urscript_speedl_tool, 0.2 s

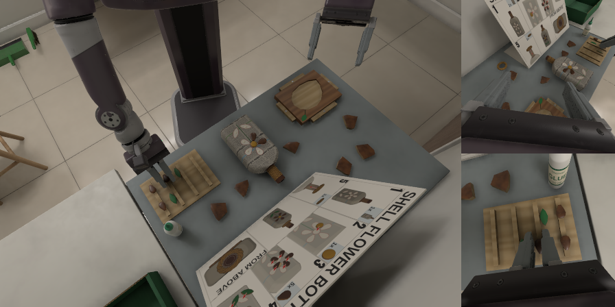R -186 638 195, 34 83 -44, -79 0 -61, 17. L 230 430 422, -18 60 -78, -92 16 35, 94. Base. Camera 675, -2 92 39, 100 2 0

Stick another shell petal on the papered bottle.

speedl(in_tool([0.082, -0.048, -0.095, -0.13, 0.00, 0.18]), a=5) # right
rq_move(217) # right
speedl(in_tool([0.000, 0.000, 0.000, 0.00, 0.00, 0.00]), a=5) # left
rq_move(0) # left
set_base([0.000, 0.000, 0.00])
